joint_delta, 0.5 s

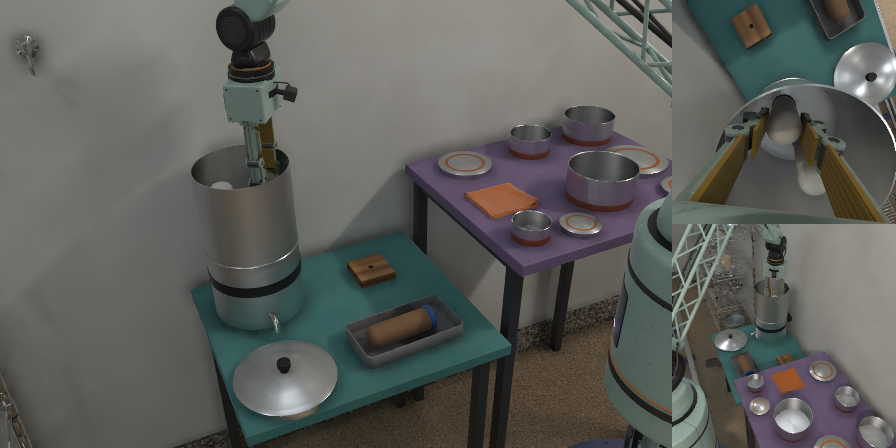R joints -1 46 93 0 40 168, 871 13 306, 0 0 -100, -23 97 0, 48. Torso joints 152. Base. Camera 111 1046 983, 42 -74 -53, -88 -47 -6

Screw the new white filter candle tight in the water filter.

R500501497500506514515 B500500500
